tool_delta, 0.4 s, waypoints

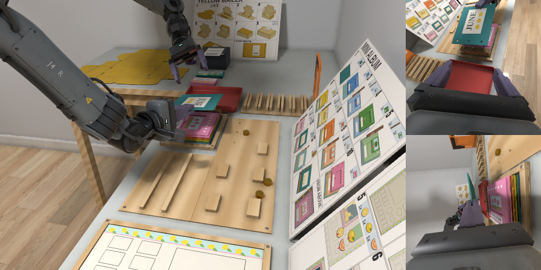R -60 359 731, 60 14 79, 1 98 -18, 2. L -60 357 1003, 23 55 -80, -91 40 2, 94. Base. Camera 463, -3 52 86, 100 5 0

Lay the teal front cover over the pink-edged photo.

R489527494502505509498 L500500500 B500500500
